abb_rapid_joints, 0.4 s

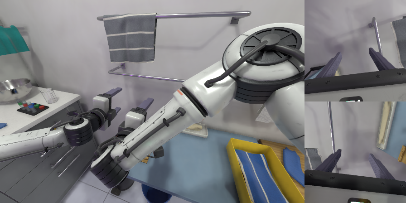R joints 116 -14 -121 104 49 -103 53, 533 16 291, 95 -26 -20, -16 17 -97, 95. L joints 76 52 -88 118 -3 -58 -10, 639 166 288, 97 -15 -17, 15 -17 97, 95. Torso joints 384. Base. Head 0 32. Camera 159 0 575, 85 0 -53, 0 -100 0
T_ROB_R: MoveAbsJ [116.3,-13.9,-121.4,103.9,48.8,-102.5,52.8], vmax, fine, tool0;
T_ROB_R: g_MoveTo 95.1;
T_ROB_L: MoveAbsJ [76.1,51.5,-88.5,118.0,-2.9,-57.8,-9.6], vmax, fine, tool0;
T_ROB_L: g_MoveTo 95.0;
Set_torso [384.0];
Set_base [0.0,0.0,0.0];
Set_head [-0.1,31.9];

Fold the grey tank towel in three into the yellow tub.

T_ROB_R: MoveAbsJ [123.1,-12.2,-125.8,105.5,40.2,-100.4,48.4], vmax, fine, tool0;
T_ROB_L: MoveAbsJ [75.4,47.9,-84.8,116.8,-13.2,-65.0,-1.4], vmax, fine, tool0;
